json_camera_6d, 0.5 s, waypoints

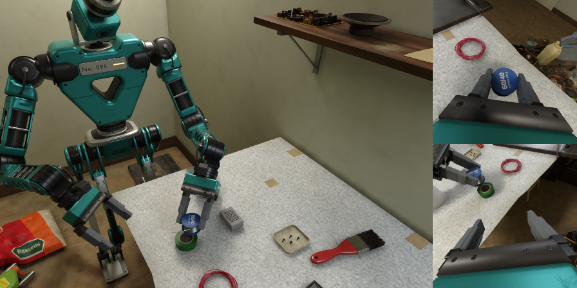R -257 221 782, 74 64 21, -23 53 -81, 94. L -68 210 813, -27 92 -28, -94 -19 27, 52. Camera 694, 1 -83 -55
{"right": {"position": [-0.257, 0.221, 0.782], "rotation": [0.631, -0.553, -0.545, -0.233, 0.535, -0.812], "gripper": 0.094}, "left": {"position": [-0.068, 0.210, 0.813], "rotation": [-0.193, -0.331, -0.924, -0.944, -0.195, 0.267], "gripper": 0.052}}

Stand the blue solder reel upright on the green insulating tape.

{"right": {"position": [-0.257, 0.221, 0.782], "rotation": [0.630, -0.553, -0.545, -0.232, 0.535, -0.812], "gripper": 0.094}, "left": {"position": [-0.082, 0.234, 0.817], "rotation": [-0.203, -0.333, -0.921, -0.938, -0.204, 0.281], "gripper": 0.047}}
